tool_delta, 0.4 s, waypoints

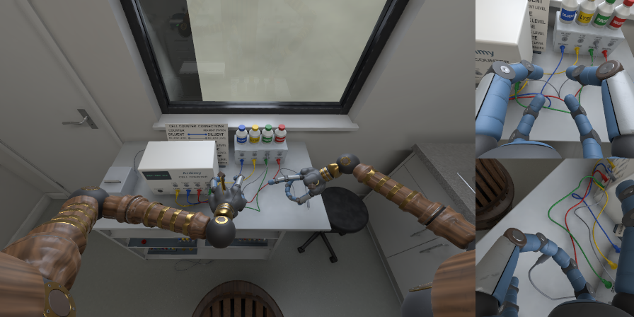R 223 777 436, -73 68 -8, -3 8 100, 0, tips 0 -7 163, 120 0 175, 0 7 163, -121 0 175. L -32 674 414, 5 54 84, 61 -68 40, 56, tips 0 38 179, 38 0 179, 0 -38 179, -38 0 179. Base. Head 0 50. Camera 1747, 0 77 64, 100 0 0

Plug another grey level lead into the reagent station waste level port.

R513516501503514531500t500518483i497500501m500473473r504500501 L466510507488498475501t500501500i500500500m500500500r500500500 B500500500
